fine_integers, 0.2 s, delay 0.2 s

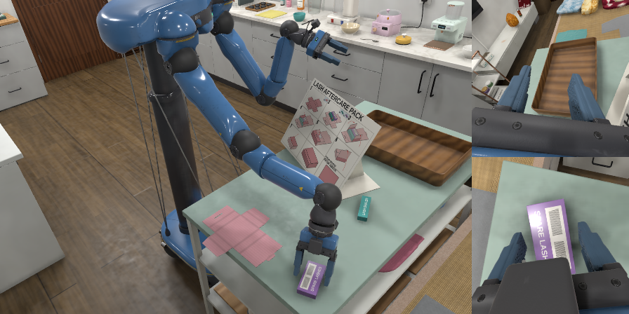R 582 -663 27, -9 -47 -88, -98 18 0, 74. L 587 107 354, 91 -20 -36, -37 -79 -49, 52. Base. Camera 625 -1322 897, -27 77 -58, 96 27 -8
58217,-66277,2708,17469,-20879,4434,7400,58697,10721,35441,-22675,9182,-16474,5217,0,0,0

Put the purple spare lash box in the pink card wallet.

58190,-66419,2534,17468,-20878,4469,4700,58700,10772,35453,-22677,9179,-16477,5217,6,13,6
